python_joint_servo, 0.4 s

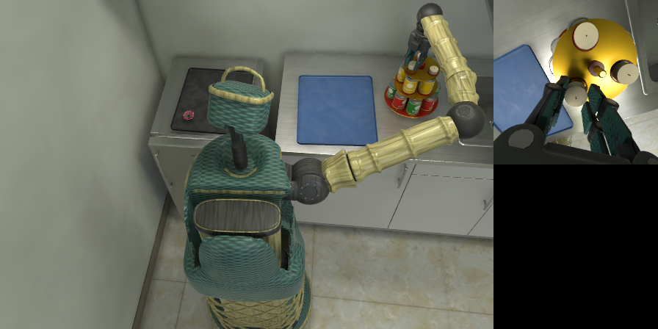R joints 154 68 29 88 -70 -91 51, 673 -656 257, 0 1 -100, -67 -74 -1, 32. Torso joints 655. Base. Camera -721 -163 1602, 54 10 -83, 7 -99 -8
arm.servo_j([2.679, 1.179, 0.498, 1.540, -1.213, -1.587, 0.887])
arm.gripper.move(0.032)
torso.move(0.655)
base.move(0.000, 0.000, 0.000)

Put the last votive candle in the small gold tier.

arm.servo_j([2.677, 1.182, 0.489, 1.551, -1.223, -1.574, 0.892])
arm.gripper.move(0.000)
